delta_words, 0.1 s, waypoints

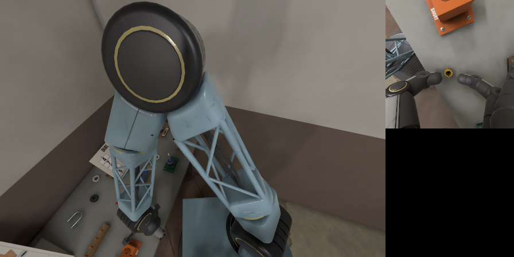R -185 797 97, -2 100 2, -74 -3 67, 30, tips 0 -28 158, 30 125 157, 0 26 160, -30 125 157. Base. Camera 819, 0 76 65, 100 0 0

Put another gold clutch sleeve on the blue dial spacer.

R down 9 near 1 cw 4 close 7t500503500i500499501m500495500r500500500 B500500500
